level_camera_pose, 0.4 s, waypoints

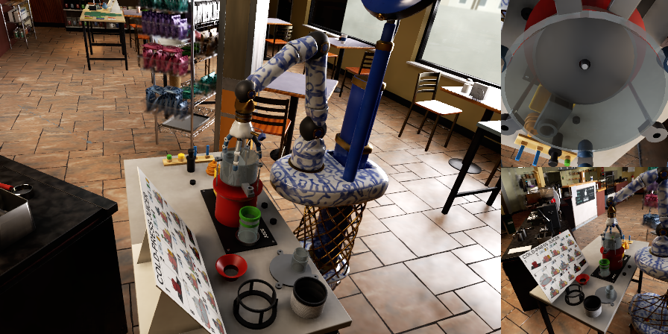R 15 604 1127, 0 100 0, -94 0 -34, 137, tips 0 -77 148, 66 39 147, -65 38 147. Base. Camera 878, 4 50 87, 100 -9 0
R504651532500600500406500466137t500500500i500500500m500500500 B500500500

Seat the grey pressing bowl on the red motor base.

R504658532500600500406500466123t500529504i457476503m543478501
